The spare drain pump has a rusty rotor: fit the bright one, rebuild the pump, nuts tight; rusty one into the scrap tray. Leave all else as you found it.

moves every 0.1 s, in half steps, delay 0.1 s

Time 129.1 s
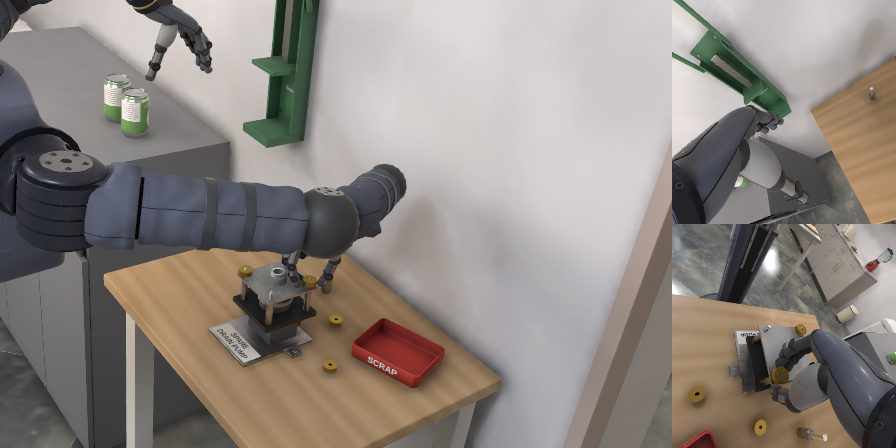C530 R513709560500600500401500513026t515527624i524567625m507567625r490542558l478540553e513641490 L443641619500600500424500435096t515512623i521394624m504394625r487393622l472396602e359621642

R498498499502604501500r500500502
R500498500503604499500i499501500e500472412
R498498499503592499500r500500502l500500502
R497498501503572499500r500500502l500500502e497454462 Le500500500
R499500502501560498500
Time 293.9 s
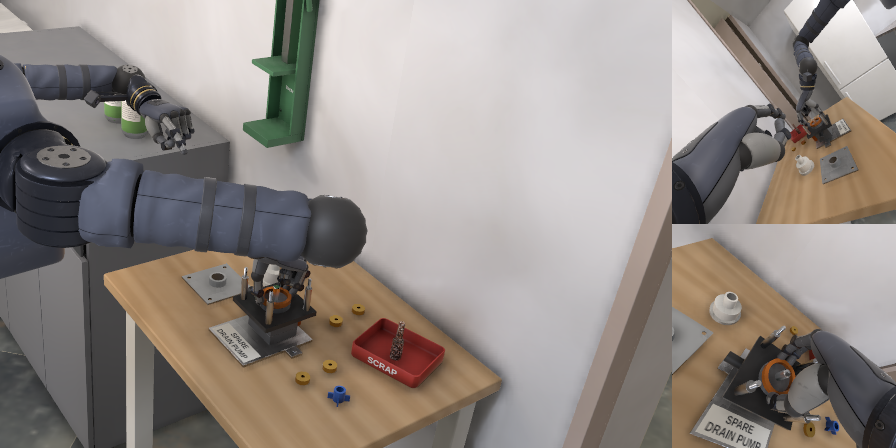C530 R498719561500600501579500562049t515515624i524578625m506579625r490542556l478542551e514637481 L440692630543577454448564557000t532422595i529391621m506460564r490462559l478463555e340666633

hold
R498502499t501510499i499495499m500496499r500501500
Rt500503500i500498500m500498500r500501500
Rt500499500i500501500m500501500r500499500
R500498500t500498500i500502500m500502500r500499500
R500482500t500497500i500503500m500503500
R500466500t500496500i500504500m500504500
R500462500t500494500i500506500m500505500r500500503l500498503
R500466500t500496500r500499504l500499503
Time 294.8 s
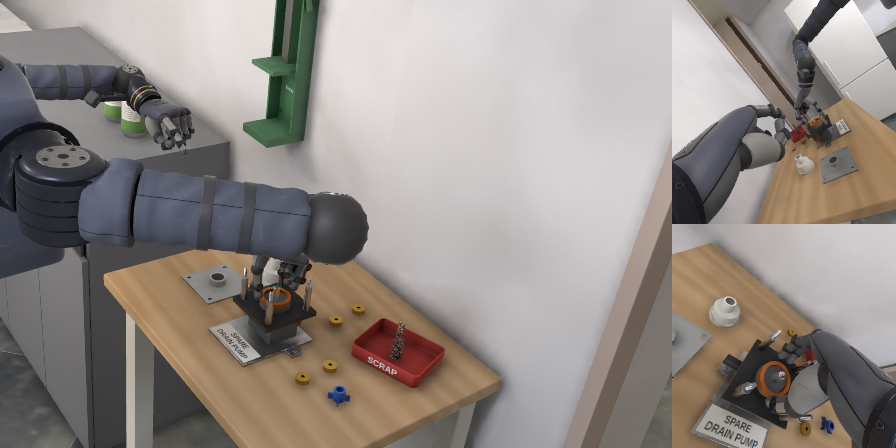C530 R498714561500600501579500562060t515510624i524584625m506584625r490542557l478542551e514635480 L440692630543577454448564557000t532422595i529391621m506460564r490462559l478463555e340666633

R500480500m500502500r500499507l501498505
Rl500499502
Rr500499504l500500502
Rr500500502l501499503
R500496500t500504500i500496500m500496500r500500503l501499504
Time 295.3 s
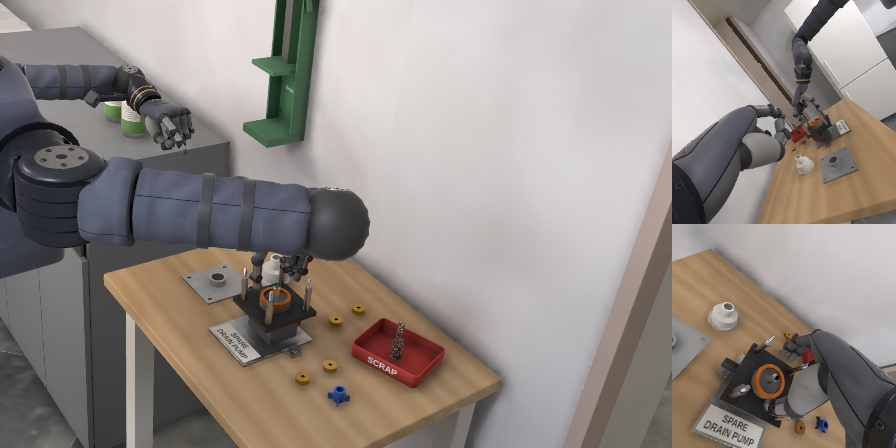C530 R498711561500600501579500562064t515507624i524586625m506586625r490540564l478540556e514633479 L441692630543577454448564557000t532422595i529391621m506460564r490462559l478463555e340666633

R500474500t500512500i500488500m500488500e502480497
R502450497i500488500m500488500e500464490
R510436485t500511500i500488500m500488500e500460468
R524434468500504500500t500508500i500494500m500495500e498464447
R542456446500518500500t500503500i500496500m500496500e495478436
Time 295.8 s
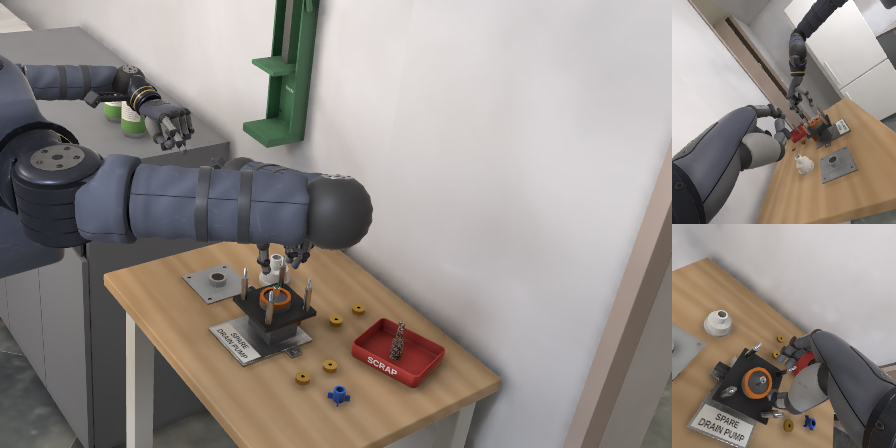C530 R501699558500600501580499561035t515521625i524571626m506571625r490541566l479539559e514625472 L440692630543577453448564557000t532422595i529391621m506460564r490462559l478463555e340666633

R553484430500530500500t500503500e493494432
R559500422499534502500t500502499i499497499m500497499r500500499e491504426
R560504420499532502500t500502500i500499500m500499500e486506425
R560508420498532499500e484506428
R559512422498534499500e483510437
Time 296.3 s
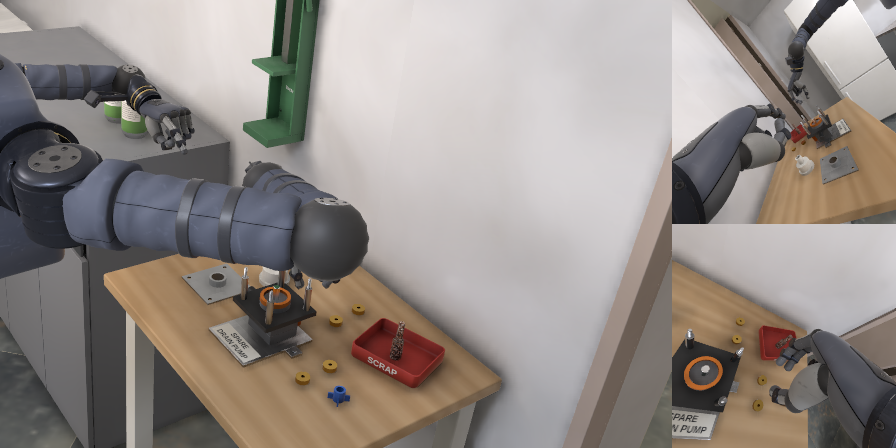C530 R516697537500600501594500535030t515524624i524569625m506569625r490541566l479539559e511626453 L441692630543577453448564557000t532422595i529391621m506460564r490462559l478463555e340666633

R554526428498532499500e485512448
R550544438498526499500
R538566451498516499500
R527580465
R514586480500500500500
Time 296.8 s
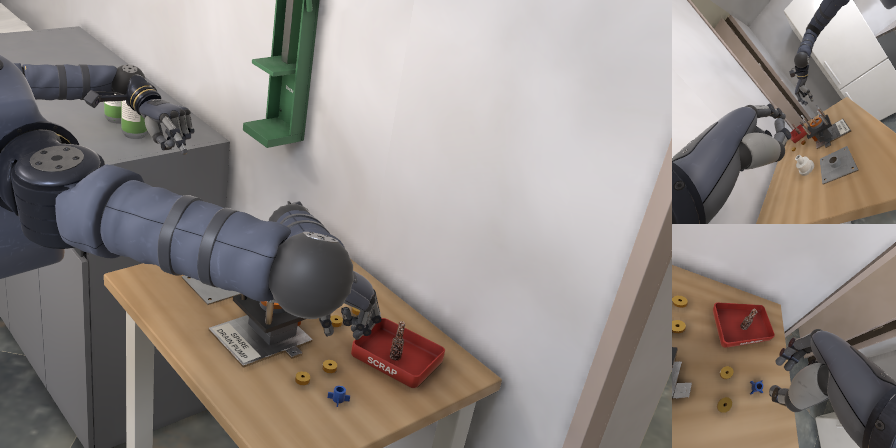C530 R529712522500600500599500516030t515525625i524569625m506569625r490540566l479539559e508631443 L441692630543577454448564557000t532422595i529391621m506460564r490462559l478463555e340666633

R505584493e509524523
R500570500
R500552500
R500528500
hold
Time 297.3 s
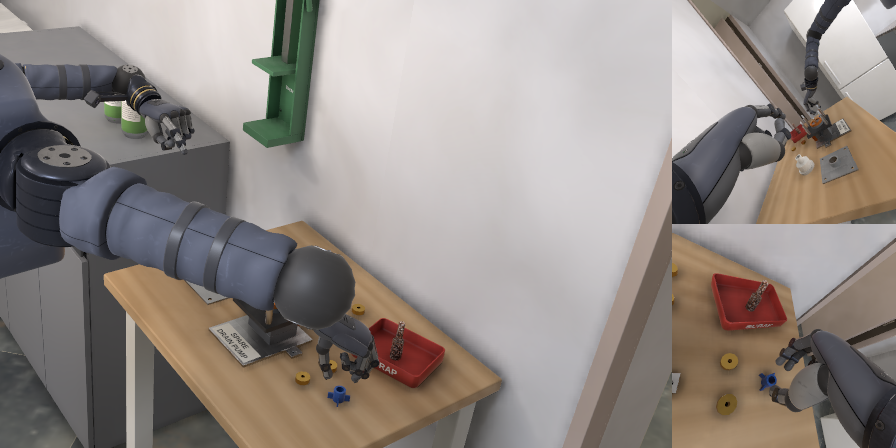C530 R529728521500600500599500516030t515525625i524569625m506569625r490540566l479539559e510637448 L441692630543577454448564557000t532422595i529391621m506460564r490462559l478463555e340666633

hold
hold
R499518497500498500500
R499534494500496500500
R499536494
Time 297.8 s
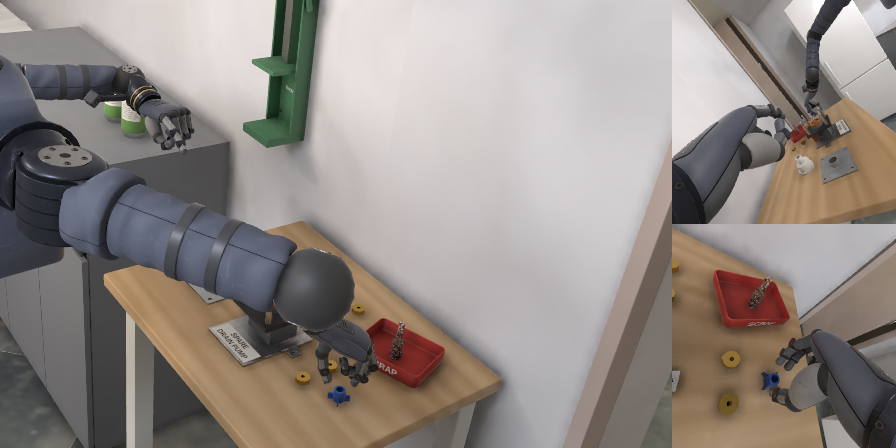C530 R529732521500600500598500518030t515525625i524569625m506569625r490540566l479539559e510639449 L440692630543577454448564557000t532422595i529391621m506460564r490462559l478463555e340666633

R501526498
R500512500
hold
hold
hold
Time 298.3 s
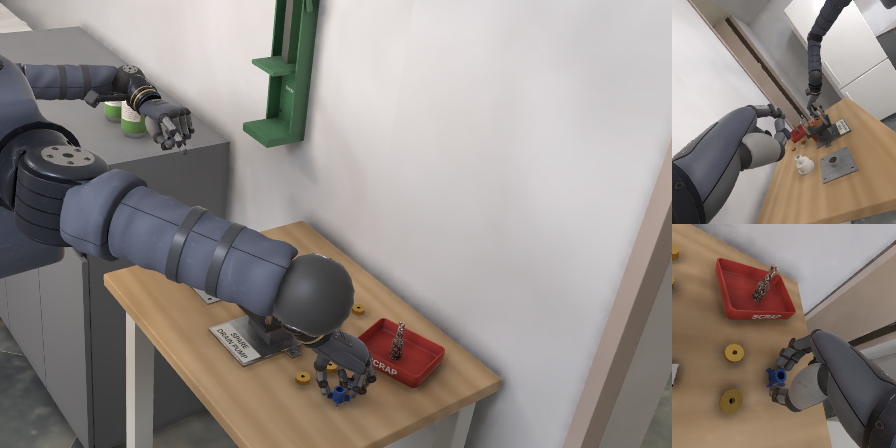C530 R529735521500600500598500518030t515525625i524569625m506569625r490540566l479539559e510641450 L440692630543577454448564557000t532422595i529391621m506460564r490462559l478463555e340666633

Rt500504500i500495500m500496500
Rt500508500i500491500m500492500
R500500500t500506499i499497499m500498499
Rt501512497i499495498m500495498r500500497l500501498
Rt501517494i499492497m500492497l501500497
Ri499492498r500500497l501500497
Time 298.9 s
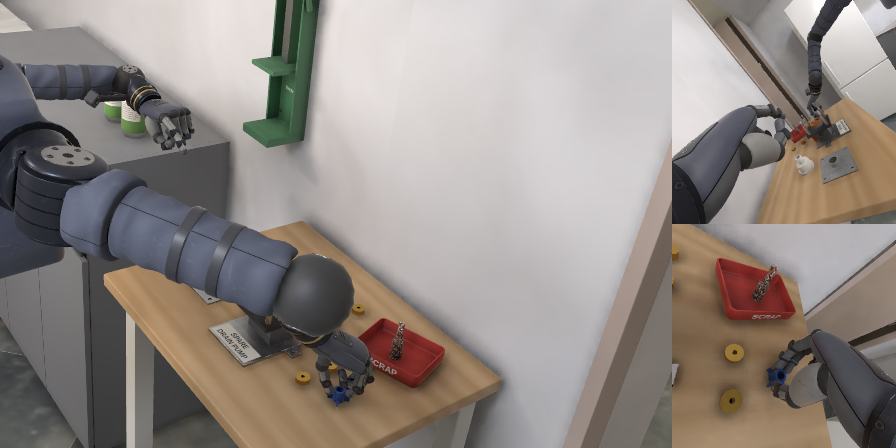C530 R529735521500600500598500518014t516534623i523562624m506563624r490541564l479539558e510641450 L440692630543577454448564557000t532422595i529391621m506460564r490462559l478463555e340666633

R500498500t501512496r500500497l501500498
R500484500r500500497l500500498
R500466500i499493498r500500497l500500498
R500460500r500500497l500500498e498478489
R500462500l500501498
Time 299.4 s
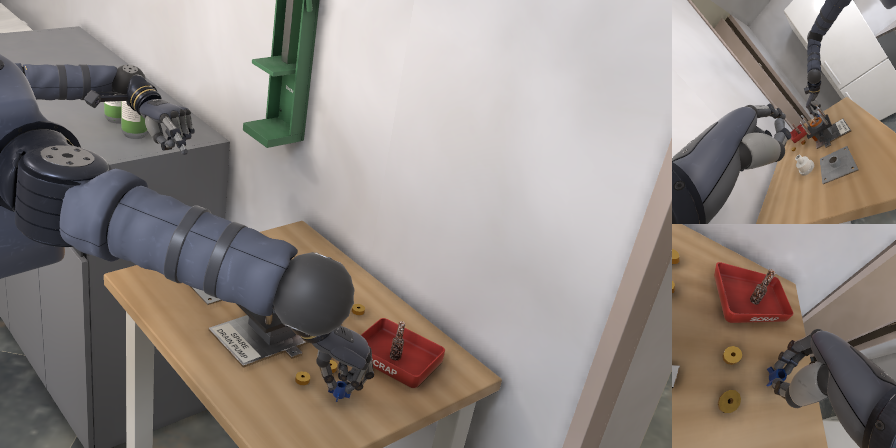C530 R529730521500600500598500518011t516535623i524561624m506562624r490540560l479539555e510638448 L441692630543577454448564557000t532422595i529391621m506460564r490462559l478463555e340665633

R500476500t501513496r500501498l500501498
hold
hold
Rr499501499l500501499
R500496500
